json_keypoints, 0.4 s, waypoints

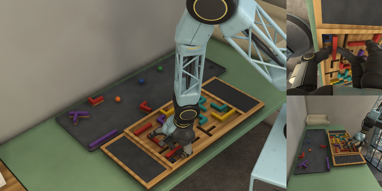R 502 41 71, 23 -16 -96, 91 -32 27, 9, tips 0 -16 176, 30 100 173, 0 16 178, -30 100 173. Base. Camera -21 1083 1231, 42 -67 -61, -88 -48 -7
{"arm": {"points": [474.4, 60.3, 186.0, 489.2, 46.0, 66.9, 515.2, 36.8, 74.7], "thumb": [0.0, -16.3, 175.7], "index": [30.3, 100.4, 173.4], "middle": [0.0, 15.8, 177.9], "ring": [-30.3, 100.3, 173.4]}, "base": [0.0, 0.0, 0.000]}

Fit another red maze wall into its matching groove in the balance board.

{"arm": {"points": [475.0, 65.3, 183.9, 492.9, 50.1, 65.8, 511.1, 43.6, 71.1], "thumb": [0.0, -12.1, 174.3], "index": [30.3, 100.6, 173.2], "middle": [0.0, 8.3, 175.4], "ring": [-30.3, 100.5, 173.3]}, "base": [0.2, 0.0, 0.001]}
